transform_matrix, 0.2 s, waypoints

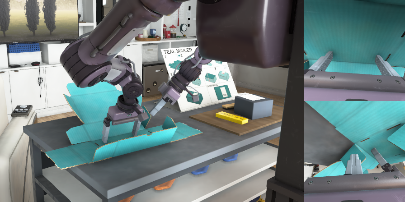R 556 -134 70, 37 52 -77, -81 59 0, 0. L 542 28 17, 35 -3 -94, 8 100 0, 109. Base. Camera -388 679 462, 73 -62 -27, -64 -77 2
right matrix: -0.456 -0.809 0.372 0.556 -0.622 0.588 0.517 -0.134 -0.637 0.004 -0.771 0.070; gripper: 0.000
left matrix: -0.933 0.083 0.351 0.542 0.078 0.997 -0.030 0.028 -0.352 -0.001 -0.936 0.017; gripper: 0.109
base: 0.000 0.000 0.000

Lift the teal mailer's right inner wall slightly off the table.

right matrix: -0.620 -0.640 0.453 0.515 -0.507 0.768 0.392 -0.198 -0.598 0.013 -0.801 0.074
left matrix: -0.935 0.086 0.344 0.540 0.084 0.996 -0.021 0.029 -0.345 0.010 -0.939 0.009; gripper: 0.110
base: 0.000 0.000 -0.001
